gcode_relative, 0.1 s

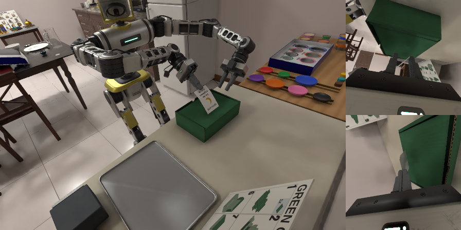R 507 71 178, 81 1 -59, -59 -1 -81, 0. L 549 191 143, 0 -71 -70, 100 1 0, 30. Base. Camera 974 -435 604, -62 45 -64, 65 75 -10

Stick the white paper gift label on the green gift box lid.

T1 G91 G1 X-0.3 Y2.5 Z-0.3
T2 G91 G1 X1.6 Y-0.4 Z0.1
